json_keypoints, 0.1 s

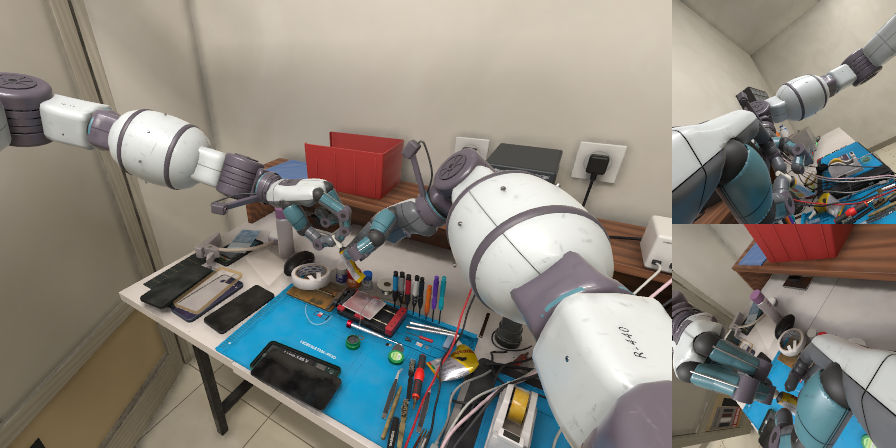R 706 -180 198, -72 49 -49, 69 50 -52, 15, tips 24 34 133, 26 83 136, 8 54 93. L 716 -165 223, 6 -67 -74, -13 73 -67, 0, tips 24 -45 133, 27 -69 135, 9 -56 79. Camera 241 -473 560, 74 49 -47, 54 -84 -2
{"right": {"points": [792.9, -238.5, 257.1, 694.4, -188.6, 207.1, 718.3, -171.3, 189.1], "thumb": [23.9, 33.5, 133.1], "index": [25.6, 82.5, 135.5], "middle": [8.5, 54.4, 92.5]}, "left": {"points": [709.6, -85.3, 312.1, 715.0, -158.0, 216.3, 717.6, -172.7, 229.6], "thumb": [23.7, -45.0, 133.4], "index": [27.3, -69.5, 135.4], "middle": [8.7, -55.7, 79.0]}}

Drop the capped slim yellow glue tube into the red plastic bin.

{"right": {"points": [791.0, -239.7, 252.1, 692.5, -189.8, 202.1, 716.5, -172.5, 184.1], "thumb": [23.9, 33.3, 133.1], "index": [25.7, 81.7, 135.5], "middle": [8.5, 54.5, 92.7]}, "left": {"points": [710.0, -85.7, 313.4, 717.9, -158.1, 217.5, 714.7, -172.9, 230.5], "thumb": [24.7, -49.8, 131.7], "index": [28.3, -64.0, 132.5], "middle": [8.8, -55.8, 79.1]}}
